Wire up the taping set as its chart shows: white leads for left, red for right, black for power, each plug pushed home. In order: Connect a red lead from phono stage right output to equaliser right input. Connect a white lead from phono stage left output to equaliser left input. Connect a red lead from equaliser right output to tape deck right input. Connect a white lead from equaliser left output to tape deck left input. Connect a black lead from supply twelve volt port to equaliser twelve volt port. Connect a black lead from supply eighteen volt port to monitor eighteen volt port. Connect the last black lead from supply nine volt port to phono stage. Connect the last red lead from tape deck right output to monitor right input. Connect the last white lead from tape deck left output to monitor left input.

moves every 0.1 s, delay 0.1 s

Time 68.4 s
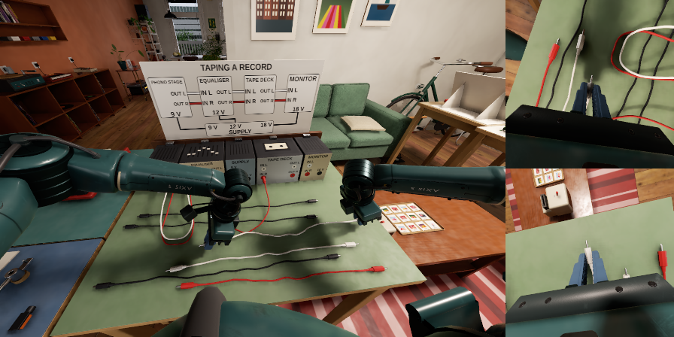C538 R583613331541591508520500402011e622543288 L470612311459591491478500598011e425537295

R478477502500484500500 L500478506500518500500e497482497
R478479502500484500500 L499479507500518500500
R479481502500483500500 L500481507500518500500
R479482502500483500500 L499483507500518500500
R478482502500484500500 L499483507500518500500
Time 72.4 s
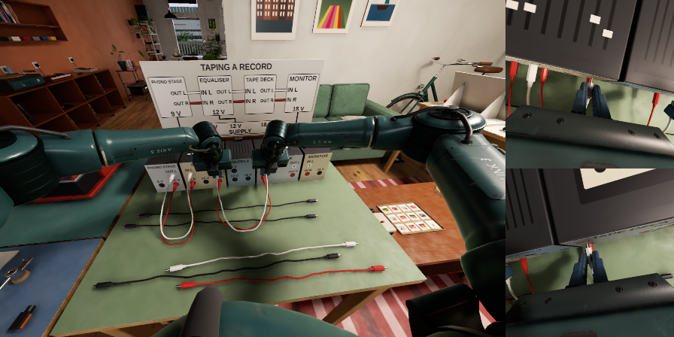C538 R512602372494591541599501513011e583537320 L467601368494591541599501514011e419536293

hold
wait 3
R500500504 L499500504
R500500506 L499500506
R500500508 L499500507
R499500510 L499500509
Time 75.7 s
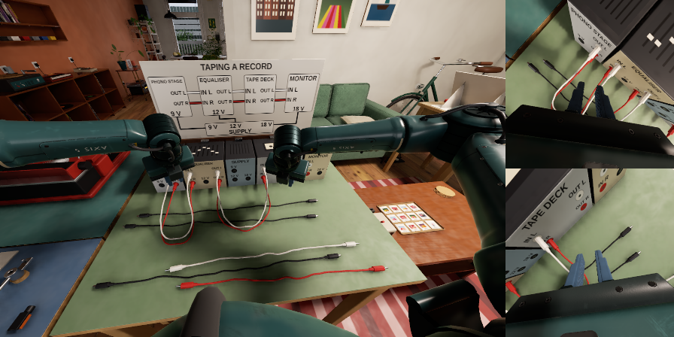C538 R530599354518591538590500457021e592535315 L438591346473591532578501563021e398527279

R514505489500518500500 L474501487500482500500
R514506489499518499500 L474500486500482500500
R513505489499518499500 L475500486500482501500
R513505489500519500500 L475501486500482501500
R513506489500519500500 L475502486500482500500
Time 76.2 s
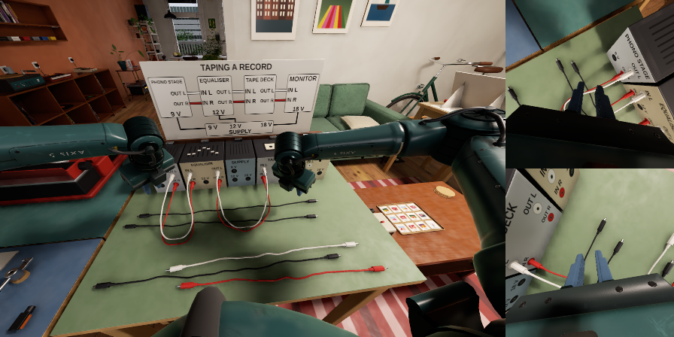C538 R538602348532591528567500426021e593537315 L423591338462590520549501587021e391527273

R513506489500518499500 L475503486500482500500e492498491
R513506489500518499500 L475506486500482501500
R513507489500518500500 L477510487500482501500
R512507489500518500500e504501498 L477518487500483500500
R512508489500519500500 L480530489500484500500
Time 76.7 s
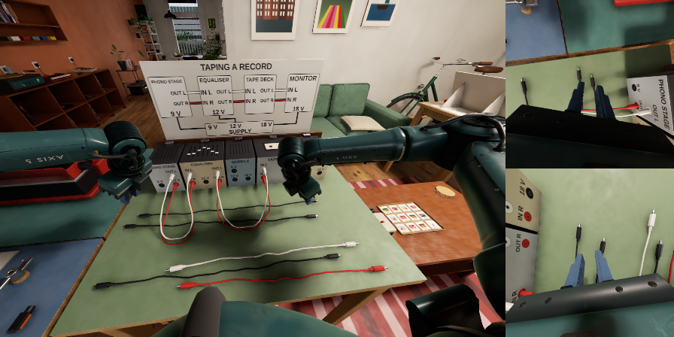C538 R545606342540590516537500407021e595539314 L409595330457590506516501599021e387529269

R511510489500519500500 L483540490500486500500
R510516490499517500500 L489540493500490500500
R509519491500515500500 L493532496501494500500
R506513495500510500500 L497518498500497501500
L499505499
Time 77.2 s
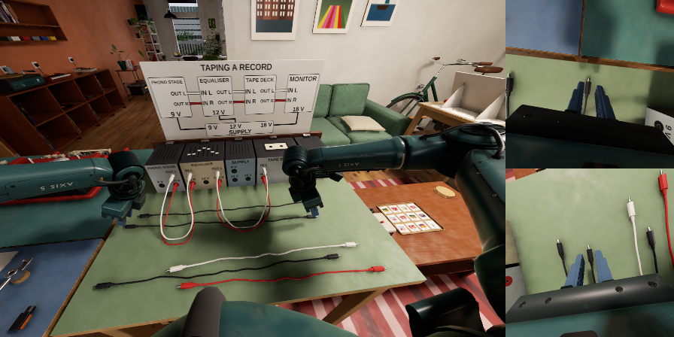C538 R551613336543590504508500400021e596542313 L402613326457590498497500600021e386537269

L500500500500500500500
hold
R499502500 L500501500
R496509503500498500500 L501508500501498499500
R494517504500497501500 L501515500501496498500
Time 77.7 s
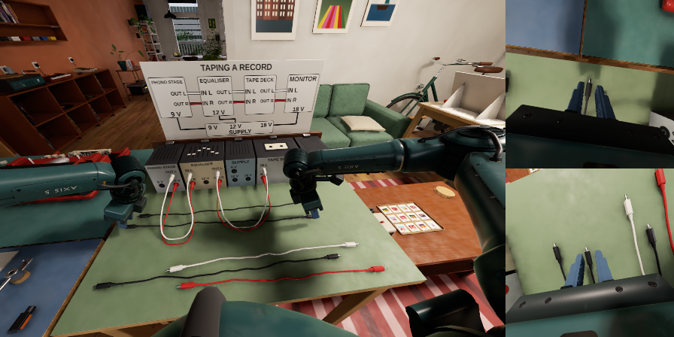C538 R551614336543590502505500400021e596543313 L402615326456590498496501600021e386538270

R496517503 L500515501
R498513501 L501511500500499499500
R499507500 L500506500500499500500
hold
hold
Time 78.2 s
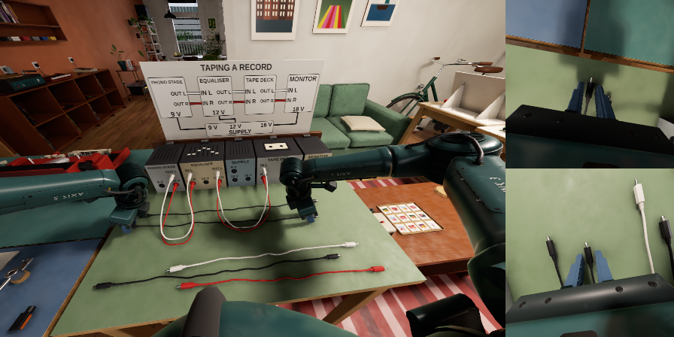C538 R549621337542590504508500400021e594546315 L402621326458591497492500600021e387541271

R500501500500500500479 L500500500500500500479
hold
hold
hold
hold
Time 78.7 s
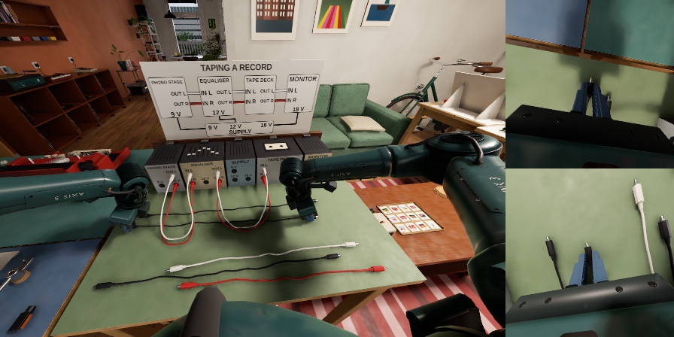C538 R549621337543590503508500400011e594546315 L402621326458591497491500600011e387541271

hold
R496486500 L504489500
R492470498 L507477500
R494458493500499500500 L508467495
R498454488500498500500 L506463488
R500455483500493500500e508475493 L505462483500503500500
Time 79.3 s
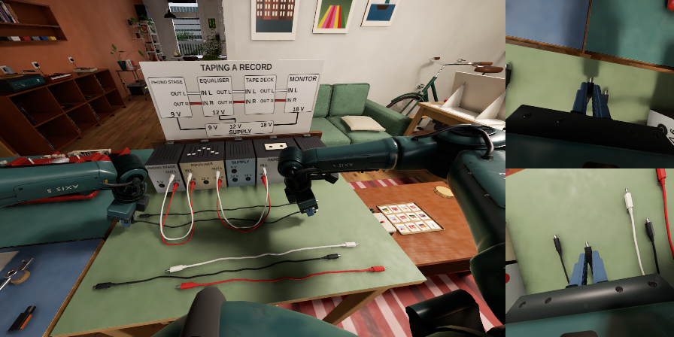C538 R547607335542591504509500400011e596540314 L405610324458591497492500600011e385535268

R500459480500487499500e506469492 L504464478500506500500e489481481
R499467481500484499500e503475493 L504468474500509500500
R496475485500483499500e503477494 L505471474500512500500
R492482491499482499500e497479497 L506477478499514501500
R488486495499482500500e495485499 L507482483499515501500
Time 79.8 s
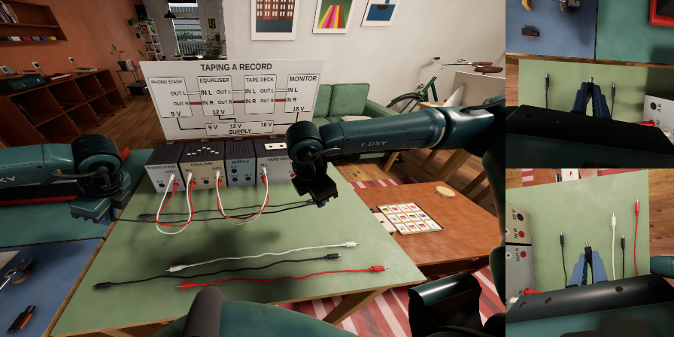C538 R546589326540590515532501405011e598528311 L408593313458591504506499600011e379528258

R484490500500483500500e492492503 L508486490499515500500
R482492502500483500500e491493504 L509488496500514500500
R480494504500482500500 L509491500500514500500
R479495506500482500500 L510493503500515500500
R478497508500482500500 L511495506500515500500
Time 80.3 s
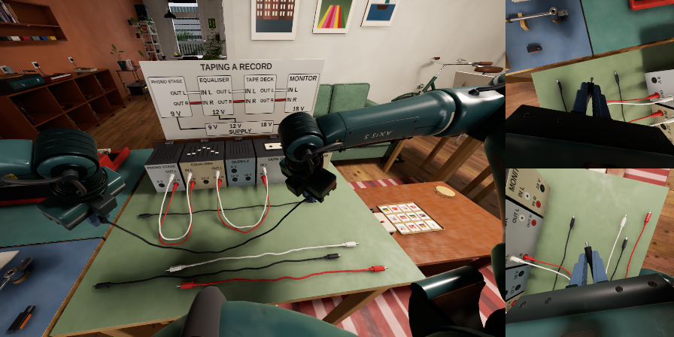C538 R537583326534590526562500421011e593522312 L412585308460591515533499594011e377524252

R477498510500482501500 L511496508500515500500
R475499511501482501500 L511497510500515500500
R474500512501482500500 L511498511500515500500
R473501515500482500500 L512499512500515499500
R471503517500483501500 L513500513500515499500
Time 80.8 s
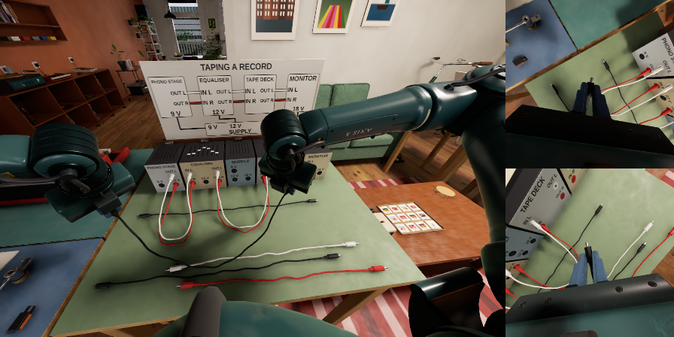C538 R522583332521590537587500450011e584522316 L419583313466590526561500579011e378524254

R469505519501483501500 L514501514500514500500
R467506522501482500500 L514502516501515500500
R466507524500482500500 L514503517501515500500e505498508
R465509525500482500500 L515504517500515500500
R465510526501482501500 L516505518500515500500
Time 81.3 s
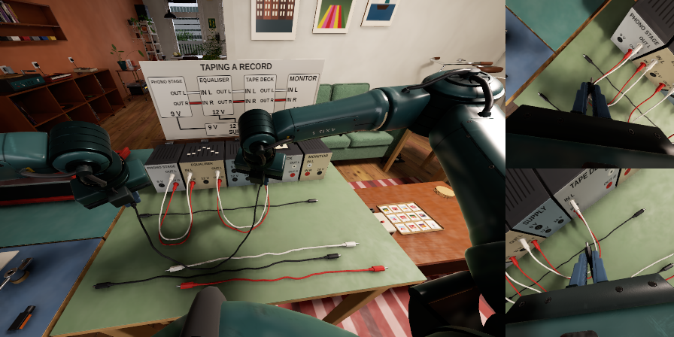C538 R504586344508591542598500481011e573525320 L427584322475590535581500559011e381524259

R465513526501482501500 L516507519500515500500
R467520526501483501500 L517507520500514500500
R472529526500486500500 L518508520500515499500
R482539522500491500500 L518508521501515499500
R491545517 L517507520501515500500
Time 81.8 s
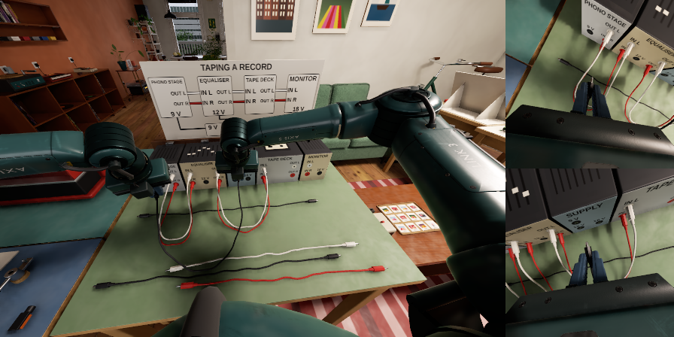C538 R487598358495591542599500511011e562534324 L436588333486590540594500533011e385526266

R497540515 L517507519500514500500
R498529514500500501500 L515506517500512500500
R499516509 L508504510501507500500
hold
hold
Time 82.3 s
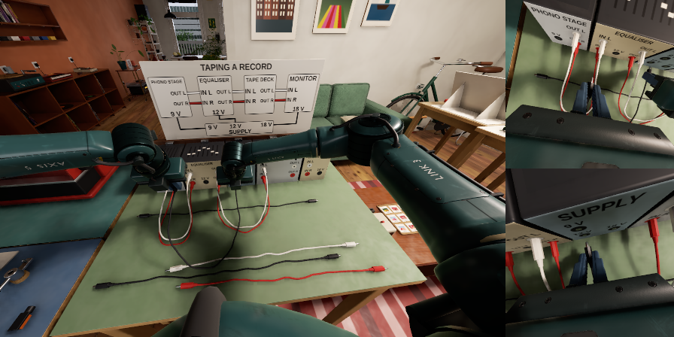C539 R485613364494590542599500514011e558542324 L443591341494590543599500514011e389528271

hold
L500500500
hold
R500500502
R500500503
R499500503
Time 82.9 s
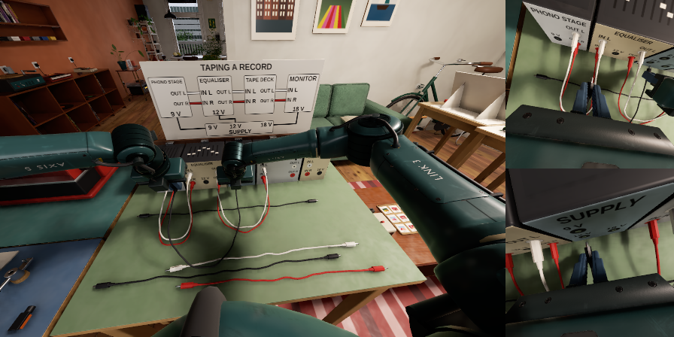C538 R485613365494590542599500513011e558542324 L442591341494590543599500514011e388528271

R499499504
R499499505
R499500505
R499500505
R499500505
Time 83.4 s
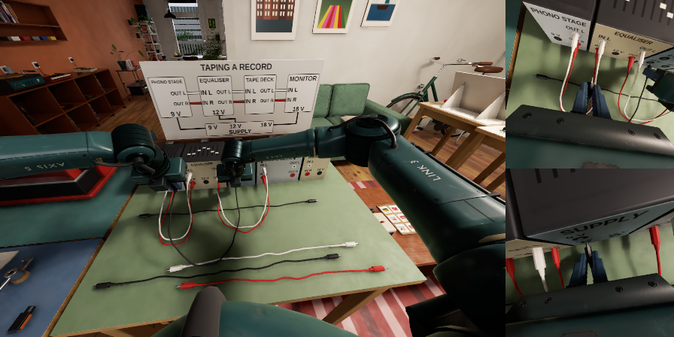C538 R484613367494591542599500514011e557542325 L443591341494590543599500514011e388528271

hold
R501500503501501500500
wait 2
R501500503
R500500504
R500500505
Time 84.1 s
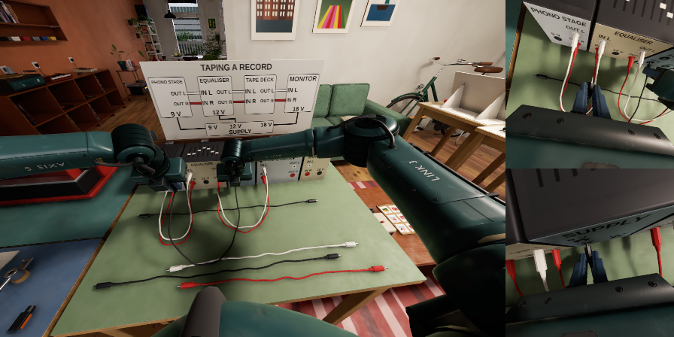C538 R484613368494591542599500513011e557543325 L443591341494590543599500514011e388528271

R500500507
R500500509
R500500511
R500500512
R500500512
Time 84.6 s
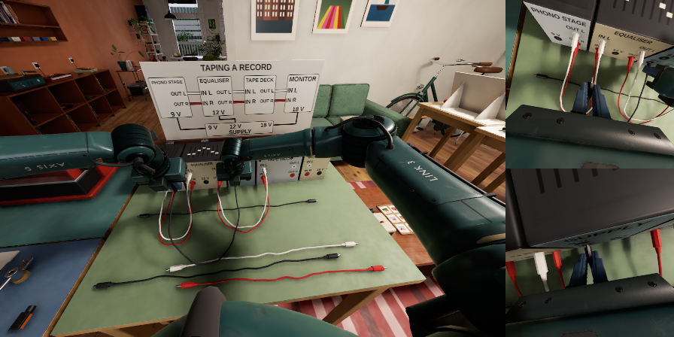C538 R484613369494591541599500513011e556543325 L442591341494590543599500514011e388528271

R500500512
R501500511
R501499509502500500500
R501499507
R502499506502501500500
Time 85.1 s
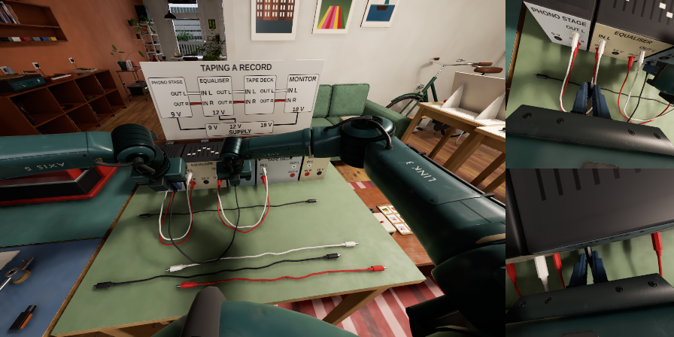C538 R484613370495592540599500513011e555543325 L442591341494590543599500514011e388528271

hold
hold
R502499503502501500510
R502497501
R503486496501500500500
R502473489 L501500500
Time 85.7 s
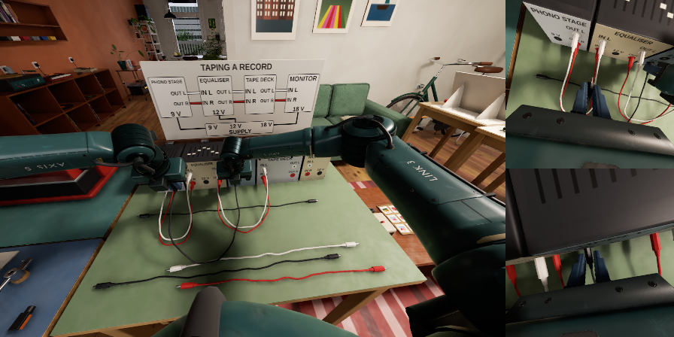C538 R484612369495591541599500512021e557541324 L442591341494590543599500514011e388528271

R503460485500501500500 L503499502
R507455484500502500500 L505500504
R521463485500508500500 L506500506
R535476488500514499500 L507500507
R539489492500517499500 L509500508
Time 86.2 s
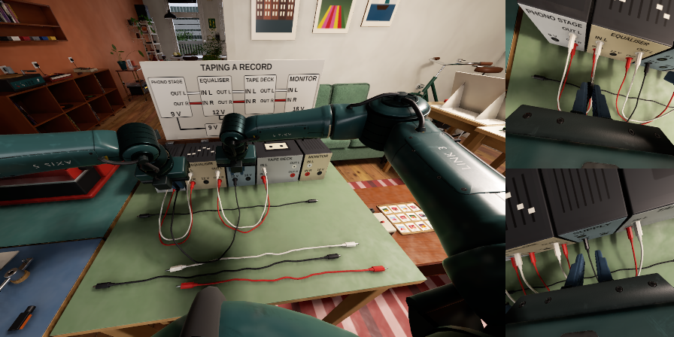C538 R489593363497591542600500507021e564532323 L444591343494590543599500514011e390528273

R537498495500518500500 L510500509
R534501496500519500500 L511500511
R531501496499519499500 L511500511
R528501497499519499500 L511501511
R527501497500519500500 L511503512e513500510
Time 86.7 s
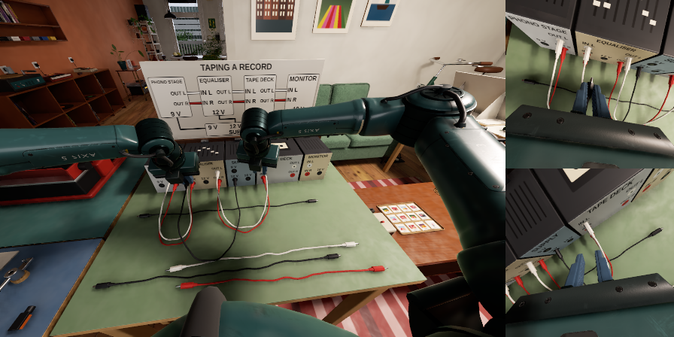C538 R509590359512591541596500473021e575529321 L450591348494590543599500514011e396529278

R527501496500519500500 L511505512e514499510
R527501496500518499500 L510507511e512502509
R526501496500518499500 L507510510500501500500
R525501496500519500500 L505513509
R525501496500519500500 L503515507500500500500
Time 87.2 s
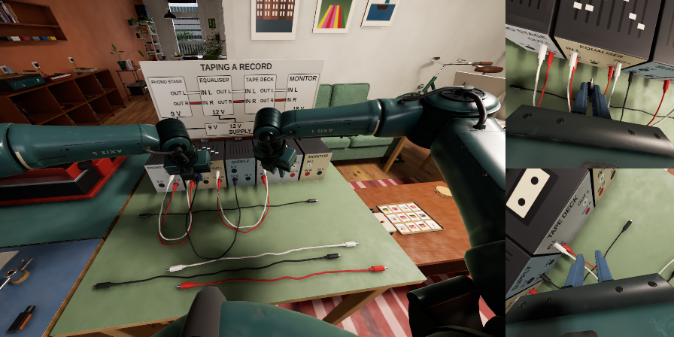C538 R523591357525590534581500441021e581529319 L455594354494590543599500513011e402530283

R525501496500518499500 L502515506
R525501496500518499500e511497495 L501516505
R525502496500519500500 L500516504
R525503496500519500500 L500516504
R525506496499518500500 L500515505
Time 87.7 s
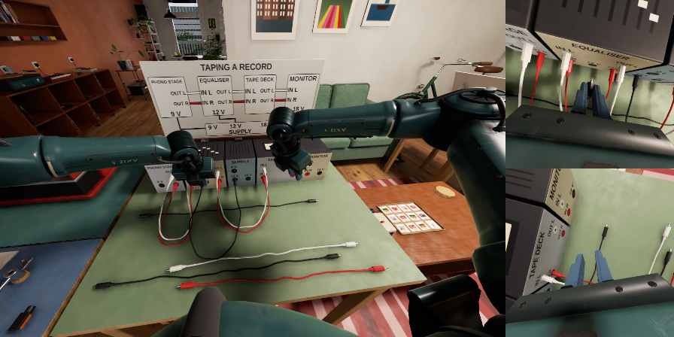C538 R537591355536590524555500416021e588529317 L456603358494590543599500513011e405535286

R524510495499518500500 L499515505
R523516495500518500500 L499513505
R521528496500517499500 L500511505
R518538497500516499500 L499509505
R512539497500512500500 L499506506
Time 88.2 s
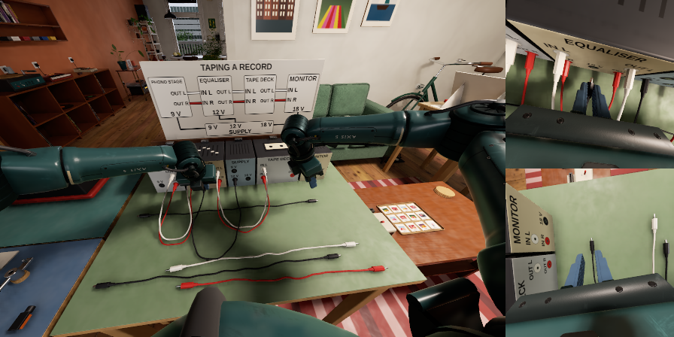C538 R551602353543590508520499402021e593536315 L456611361494590543599500513011e407540288

R508533498500508500500 L499505505
R504519499500504500500
R501506500 L500501501
hold
hold
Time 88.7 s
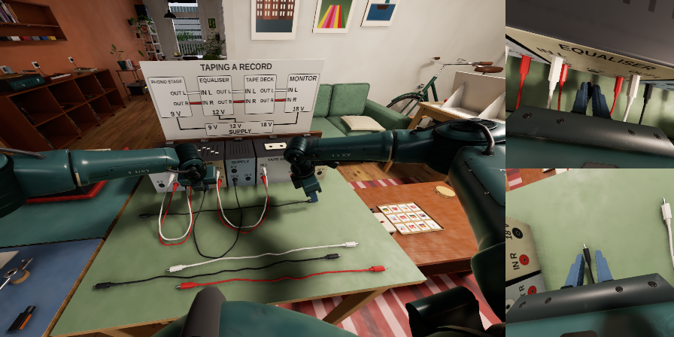C538 R555614352544590504510500400021e593541315 L455612363494590543599500513011e408541288

hold
L500499502
L499499504
L499499506
L500500506
L500500505
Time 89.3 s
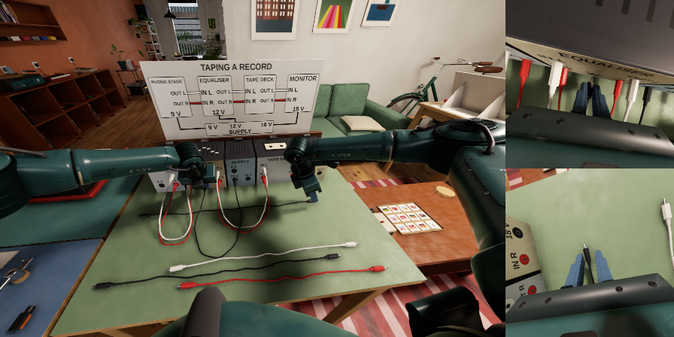C538 R555613352544590504510500400021e593541315 L455612364494590543599500513011e409541288

L499500505500499500500
hold
L499499503500500500500
hold
hold
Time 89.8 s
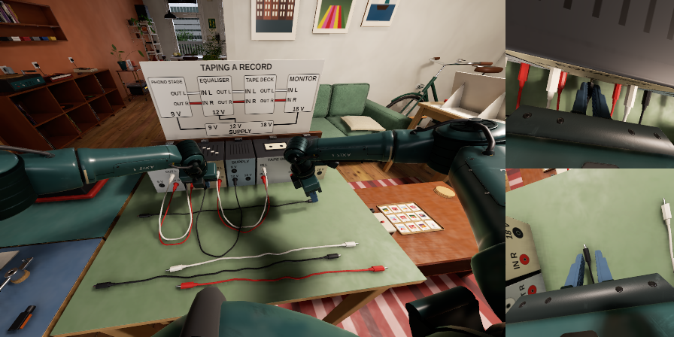C538 R555613352544590504510500400021e593541315 L455612366494591542599500514011e410541289

hold
L500500503
L499500505
L499500507
L499500508
L498500510
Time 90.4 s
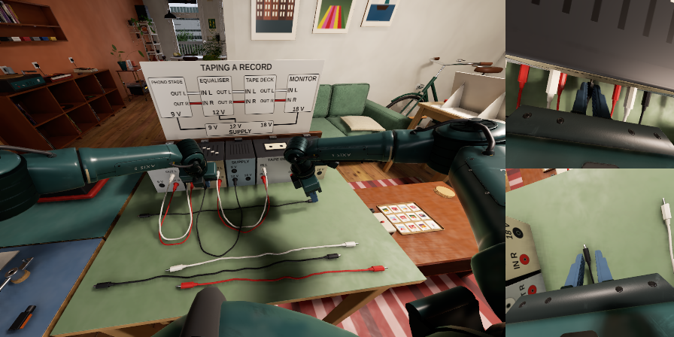C538 R555613352544590504510500400021e593541315 L455612367494591541599500514011e411542290

L498500511
L498499511
L498499511
hold
L498499508503500500500
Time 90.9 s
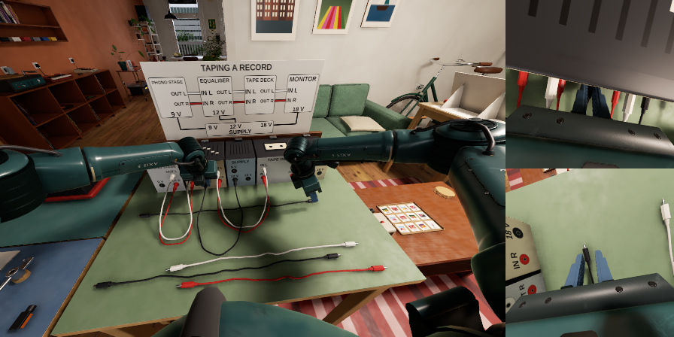C538 R555613353544590504510500400021e593541316 L454612368494592540599500514011e412542291

L498498506
L498498504502500500500
hold
hold
L498499502502499500510
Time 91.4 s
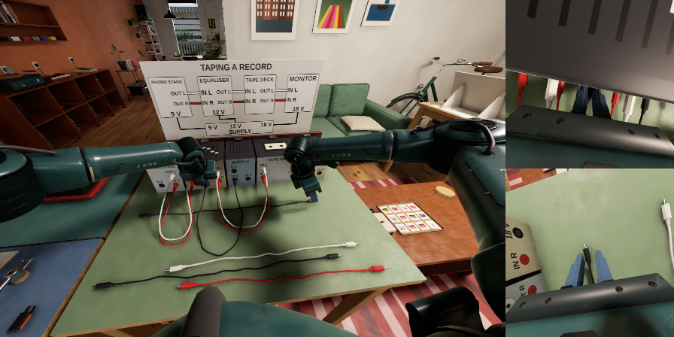C538 R555613352544590504510500400021e593541315 L454612368494592540599500514011e412542290

L499497500
L499486496501500500500
L501473490
L501461485
L498457483500498501500
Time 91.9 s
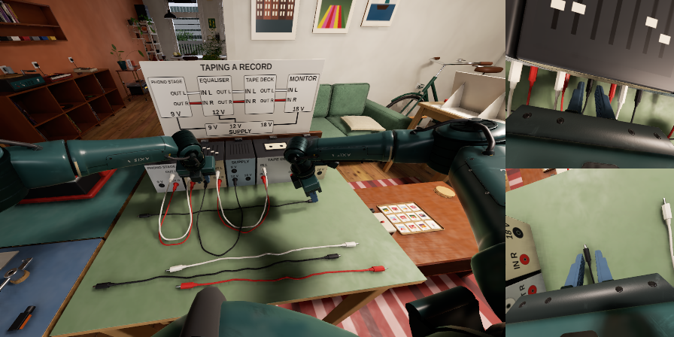C538 R555613352544590504510500400021e593541315 L454604365494591541599500514021e409538288

L487465482500492501500
L477477481500486500500
L474489485500483500500
L475497488500482500500
L477501490499482500500
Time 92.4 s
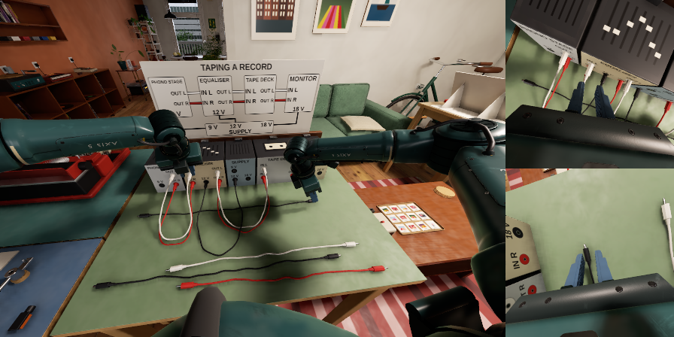C538 R555613352544590504510500400021e593541315 L445590356485591540594500535021e401529282

L479501491499482501500
L480501491500482501500
L481500491500482501500
L481500491500482500500
L481500492500482500500
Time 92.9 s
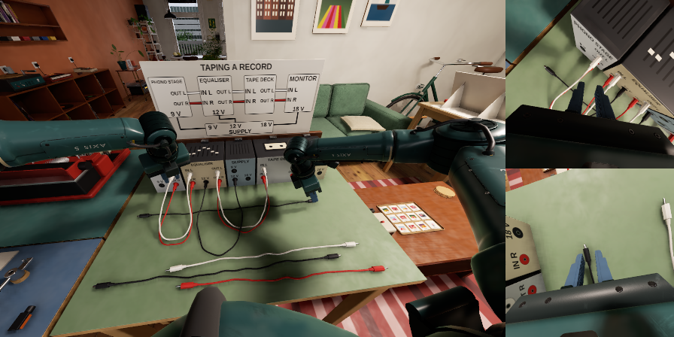C538 R555613352544590504510500400021e593541315 L433591349471591531574500567021e397528279

L482501492500482501500
L482501491500482501500
L482501491500482500500
L483501491500482500500e499496498
L483502491500483501500e498499498
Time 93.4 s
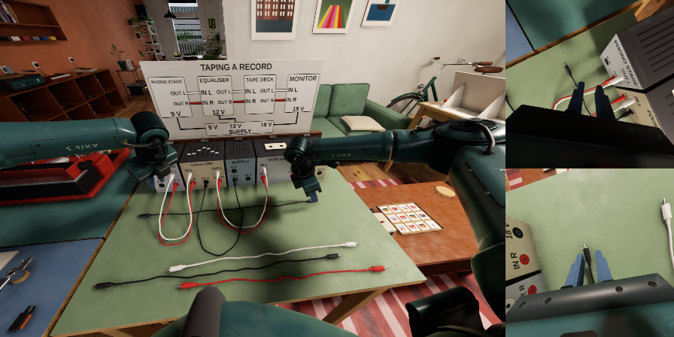C538 R555613352544590504510500400021e593541315 L424591345463591521549500587021e396528278

L483503491500483501500e497501498
L483505491500482500500
L483507491500482500500
L484511491500482500500
L484515491500482501500
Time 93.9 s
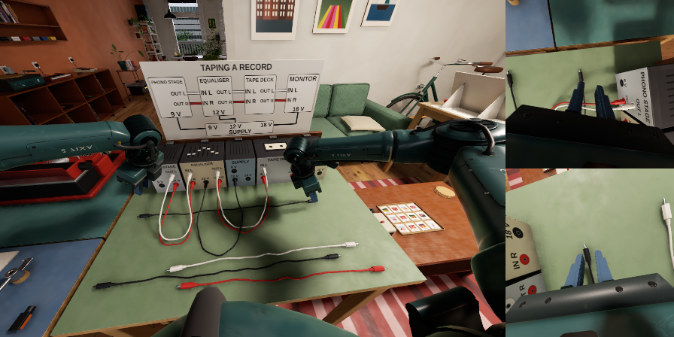C538 R555614352544590504510500400021e593541315 L415594340458590507518500598021e395528277

L486526492500484501500
L488537493500485500500
L491538495500489500500
L495532497500493500500
L498518498500496500500
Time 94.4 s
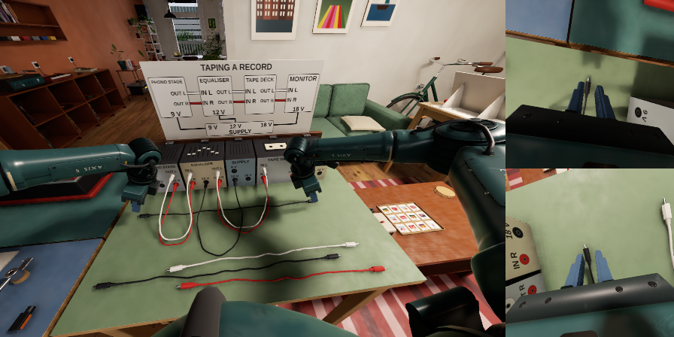C538 R555614352544590504510500400021e593541315 L408610336457590496491500600021e394537278

hold
L500500500
hold
R500502500 L500502500
R500509503501499501500 L501509501501499499500
R500517506501498502500 L501517501501498499500
